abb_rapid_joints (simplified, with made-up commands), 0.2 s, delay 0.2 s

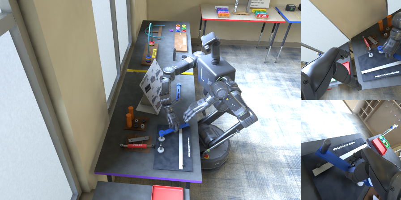R joints 95 -15 -91 53 108 -57 -35, 469 255 80, -4 0 -100, -11 99 0, 22, tips 15 26 124, 23 63 126, 5 63 125, -10 43 56, -22 42 51. L joints 111 76 -55 91 91 -100 4, 451 460 372, 0 0 -100, -98 21 0, 96, tips 15 12 123, 21 -106 124, 4 -106 125, -13 -107 122, -28 -104 102. Torso joints 185. Base. Camera 1021 1319 1313, -25 -73 -63, -95 33 0
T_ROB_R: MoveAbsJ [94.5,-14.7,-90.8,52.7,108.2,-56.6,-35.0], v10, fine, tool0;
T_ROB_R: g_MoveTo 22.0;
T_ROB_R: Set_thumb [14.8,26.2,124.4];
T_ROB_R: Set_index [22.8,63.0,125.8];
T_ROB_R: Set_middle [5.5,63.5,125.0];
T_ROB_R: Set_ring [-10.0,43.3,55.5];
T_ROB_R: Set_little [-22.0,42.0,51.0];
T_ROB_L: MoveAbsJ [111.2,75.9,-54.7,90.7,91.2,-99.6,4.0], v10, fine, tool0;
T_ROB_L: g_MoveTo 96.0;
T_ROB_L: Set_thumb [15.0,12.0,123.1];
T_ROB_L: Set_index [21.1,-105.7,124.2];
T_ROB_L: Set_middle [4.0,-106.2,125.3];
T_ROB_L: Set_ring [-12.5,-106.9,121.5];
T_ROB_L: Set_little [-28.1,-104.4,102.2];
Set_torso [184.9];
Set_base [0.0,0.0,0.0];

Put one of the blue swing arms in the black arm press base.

T_ROB_R: MoveAbsJ [93.1,-14.9,-90.6,51.6,108.3,-56.7,-36.1], v30, fine, tool0;
T_ROB_R: g_MoveTo 7.0;
T_ROB_R: Set_thumb [18.3,57.5,112.5];
T_ROB_R: Set_index [20.7,45.2,119.0];
T_ROB_R: Set_middle [5.3,50.8,119.4];
T_ROB_R: Set_ring [-10.3,42.7,55.6];
T_ROB_R: Set_little [-21.3,41.2,50.7];
Set_base [0.1,0.0,0.0];
